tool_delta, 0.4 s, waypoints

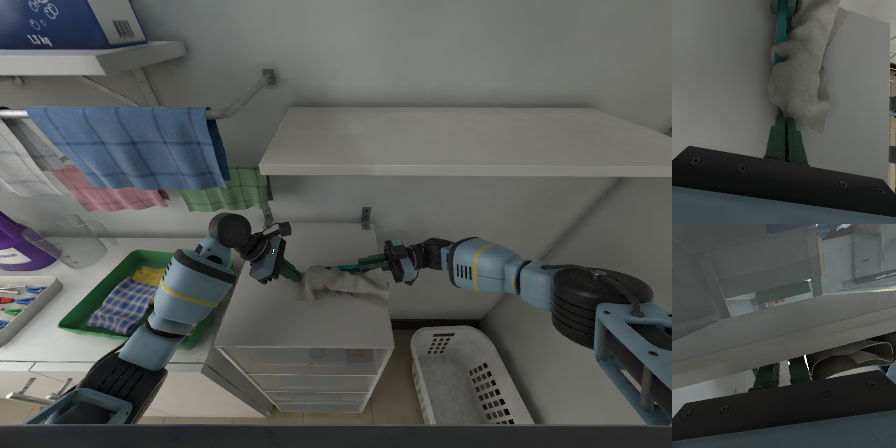R 75 499 371, -99 7 -13, 13 1 -99, 13. L -104 499 336, 57 82 0, 0 0 -100, 2. Base. Head 0 43. Camera 1397, 0 68 73, 100 0 0

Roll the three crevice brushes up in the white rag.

R498498499499499500487 L492502493500500500498 B500500500 E499500
